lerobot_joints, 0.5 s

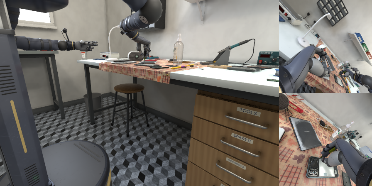R joints 46 29 -70 97 5 -87 86, 585 -145 820, 17 -7 -98, 90 -40 18, 5, tips 14 35 124, 24 56 126, 6 54 126, -10 41 60, -21 40 55. L joints -17 27 7 103 121 -36 -4, 471 230 904, 29 -96 0, -96 -29 0, 35, tips 15 -22 124, 24 -72 125, 6 -72 125, -10 -40 66, -22 -39 59. Torso joints 703. Base. Camera -222 -693 856, 77 56 -29, 59 -81 0
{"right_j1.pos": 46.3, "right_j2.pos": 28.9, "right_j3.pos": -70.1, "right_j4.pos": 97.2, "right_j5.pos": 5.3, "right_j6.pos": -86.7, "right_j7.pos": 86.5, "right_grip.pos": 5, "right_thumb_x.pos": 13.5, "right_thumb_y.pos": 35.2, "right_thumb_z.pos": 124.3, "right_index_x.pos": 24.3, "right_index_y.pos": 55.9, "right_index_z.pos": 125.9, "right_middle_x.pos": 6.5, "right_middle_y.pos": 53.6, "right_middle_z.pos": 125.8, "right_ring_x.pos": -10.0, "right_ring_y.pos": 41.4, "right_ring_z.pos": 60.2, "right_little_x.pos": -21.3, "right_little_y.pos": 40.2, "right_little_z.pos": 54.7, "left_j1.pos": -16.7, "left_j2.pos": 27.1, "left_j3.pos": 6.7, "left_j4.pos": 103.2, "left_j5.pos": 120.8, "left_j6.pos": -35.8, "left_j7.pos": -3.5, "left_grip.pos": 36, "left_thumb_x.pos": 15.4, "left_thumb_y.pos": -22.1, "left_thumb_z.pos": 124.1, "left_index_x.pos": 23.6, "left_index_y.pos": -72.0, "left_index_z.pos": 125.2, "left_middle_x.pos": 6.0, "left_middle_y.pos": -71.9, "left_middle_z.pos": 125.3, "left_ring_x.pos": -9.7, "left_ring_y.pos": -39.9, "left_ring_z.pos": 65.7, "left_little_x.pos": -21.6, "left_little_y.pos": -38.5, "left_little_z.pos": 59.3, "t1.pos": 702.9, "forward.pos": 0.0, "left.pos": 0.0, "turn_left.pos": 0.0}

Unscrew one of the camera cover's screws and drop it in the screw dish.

{"right_j1.pos": 46.0, "right_j2.pos": 28.8, "right_j3.pos": -70.3, "right_j4.pos": 96.7, "right_j5.pos": 4.5, "right_j6.pos": -86.2, "right_j7.pos": 86.8, "right_grip.pos": 0, "right_thumb_x.pos": 15.8, "right_thumb_y.pos": 45.9, "right_thumb_z.pos": 121.1, "right_index_x.pos": 23.2, "right_index_y.pos": 50.3, "right_index_z.pos": 123.7, "right_middle_x.pos": 6.5, "right_middle_y.pos": 50.9, "right_middle_z.pos": 124.2, "right_ring_x.pos": -9.9, "right_ring_y.pos": 41.6, "right_ring_z.pos": 61.1, "right_little_x.pos": -21.1, "right_little_y.pos": 40.1, "right_little_z.pos": 55.1, "left_j1.pos": -16.6, "left_j2.pos": 27.1, "left_j3.pos": 6.6, "left_j4.pos": 103.2, "left_j5.pos": 120.7, "left_j6.pos": -35.8, "left_j7.pos": -3.5, "left_grip.pos": 36, "left_thumb_x.pos": 15.6, "left_thumb_y.pos": -22.1, "left_thumb_z.pos": 124.4, "left_index_x.pos": 23.6, "left_index_y.pos": -71.5, "left_index_z.pos": 125.2, "left_middle_x.pos": 6.0, "left_middle_y.pos": -72.0, "left_middle_z.pos": 125.3, "left_ring_x.pos": -9.8, "left_ring_y.pos": -39.9, "left_ring_z.pos": 65.7, "left_little_x.pos": -21.4, "left_little_y.pos": -39.0, "left_little_z.pos": 58.7, "t1.pos": 702.9, "forward.pos": 0.0, "left.pos": 0.0, "turn_left.pos": 0.0}
